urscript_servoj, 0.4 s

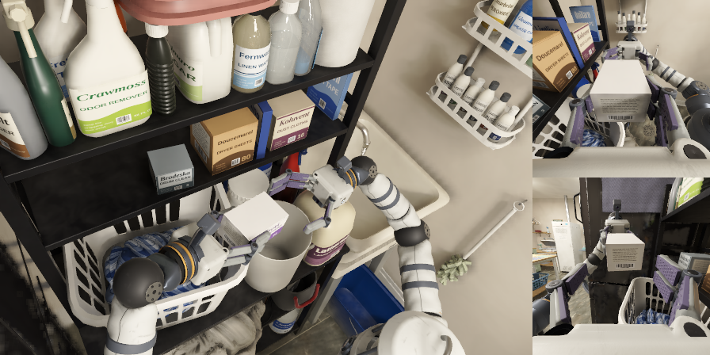R joints 116 37 129 86 154 51 -40, 383 -13 1309, -11 98 14, 99 10 3, 103. L joints 158 43 96 69 -29 -78 154, 369 105 1340, 22 -90 -38, -97 -22 -5, 68. Torso joints 403. Camera 50 352 1989, 48 -41 -78, -53 -84 12
servoj([2.0302, 0.6438, 2.2466, 1.5014, 2.6930, 0.8971, -0.7017]) # right
rq_move(36) # right
servoj([2.7644, 0.7583, 1.6771, 1.1984, -0.4989, -1.3654, 2.6916]) # left
rq_move(110) # left
set_torso([0.403])

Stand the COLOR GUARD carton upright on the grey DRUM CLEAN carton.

servoj([2.0249, 0.6211, 2.2559, 1.4702, 2.7057, 0.9111, -0.7132]) # right
rq_move(43) # right
servoj([2.7626, 0.7602, 1.6787, 1.1997, -0.4960, -1.3643, 2.6905]) # left
rq_move(128) # left
